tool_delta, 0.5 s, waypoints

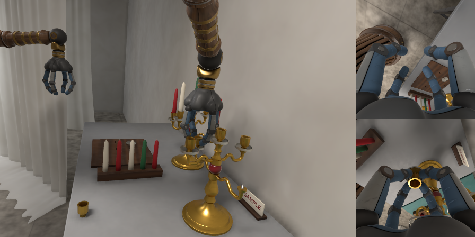R 101 245 735, 0 100 1, 47 1 -88, 30, tips 0 -24 179, 24 1 178, -1 25 179, -27 -1 179. L -630 209 1194, 0 100 0, -5 0 100, 59, tips 0 40 179, 39 0 179, 0 -39 179, -39 0 179. Camera 468, 3 24 97, 99 -11 0

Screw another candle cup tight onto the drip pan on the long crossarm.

R500501500501500390509t500495500i505499501m500503500r497500499 L500500500500500500499t500501501i500500500m500500500r500500500
